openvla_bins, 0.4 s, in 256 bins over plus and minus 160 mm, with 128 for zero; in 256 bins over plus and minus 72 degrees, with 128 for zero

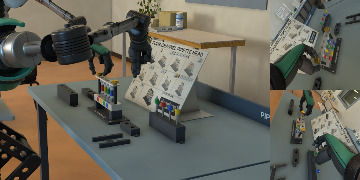R 2 -63 1597, -1 97 25, 8 -25 97, 37, tips 15 20 125, 24 73 126, 6 72 125, -10 40 66, -21 39 59. L -147 -75 1865, 0 97 25, -94 -9 32, 34, tips 15 -22 124, 23 -71 125, 6 -71 126, -10 -40 66, -22 -39 60. Base. Camera 548, 0 -97 -24

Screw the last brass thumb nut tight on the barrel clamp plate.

128 128 128 128 128 128 99 128 128 128 128 128 128 128 128 128 128 128 128 128 128 128 128 128 128 128 78 115 92 128 128 128 128 128 128 128 128 128 128 128 128 128 128 128 128 128 128
